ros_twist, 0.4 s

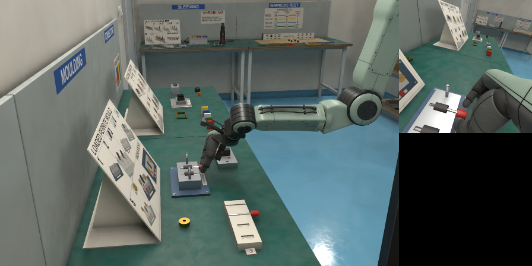R 606 -162 49, 41 -5 -91, -14 -99 0, 16, tips 19 32 149, 20 81 150, 8 53 88, -13 48 79. Base. Camera 782 981 597, -13 -93 -35, -99 15 -1

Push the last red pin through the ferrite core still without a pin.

twist: {linear: {x: 0.000, y: 0.000, z: 0.014}, angular: {x: 0.00, y: 0.00, z: 0.00}}
gripper: {position: 0.015}
thumb: {thumb_x: 0.000, thumb_y: 0.000, thumb_z: 0.000}
index: {index_x: 0.000, index_y: 0.000, index_z: 0.000}
middle: {middle_x: 0.000, middle_y: 0.000, middle_z: 0.003}
ring: {ring_x: 0.000, ring_y: 0.000, ring_z: 0.002}
cmd_vel: {linear: {x: 0.000, y: 0.000}, angular: {z: 0.000}}
